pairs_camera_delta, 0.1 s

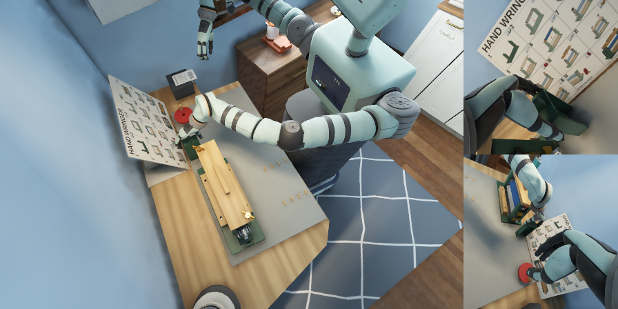R -90 -381 829, 5 45 89, -42 82 -39, 23, tips 13 22 104, 17 58 105, 3 57 105. L -165 -54 865, 6 45 89, 91 -40 14, 77, tips 12 5 105, 17 -84 106, 3 -84 105. Base. Camera 875, -6 -45 -89

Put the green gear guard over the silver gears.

R: position x=+0 y=+0 z=+0 rotation rx=+0.1 ry=+0.0 rz=+0.0 grip=+1 thumb thumb_x=+0 thumb_y=+0 thumb_z=+0 index index_x=+0 index_y=+0 index_z=+0 middle middle_x=+0 middle_y=+0 middle_z=+0 | L: position x=+0 y=+0 z=+2 thumb thumb_x=+0 thumb_y=-1 thumb_z=+0 index index_x=+0 index_y=+1 index_z=+0 middle middle_x=+0 middle_y=+1 middle_z=+0 | base forward=+0 left=+0 turn_left=+0.0
